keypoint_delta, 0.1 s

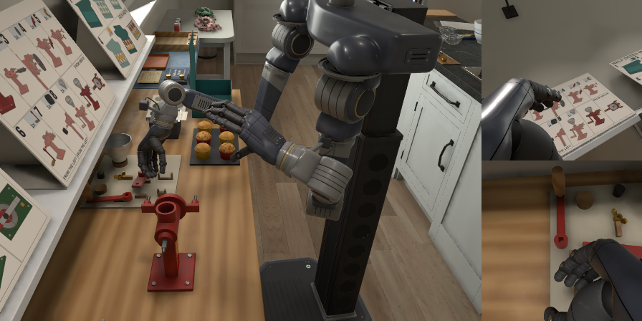R -235 664 969, 27 75 -61, -83 50 25, 34, tips 15 23 124, 21 71 125, 4 73 125, -12 75 122, -27 77 109. L -23 400 730, -79 40 47, 37 92 -15, 96, tips 15 12 123, 21 -106 124, 4 -106 125, -13 -107 122, -28 -104 102. Base. Camera 781, 1 54 84, 100 -2 0

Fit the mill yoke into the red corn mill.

R483496520499535539477519532t500496500i500503500m500501500r500500500l499500500 L500500500500500500500500500 B500500500
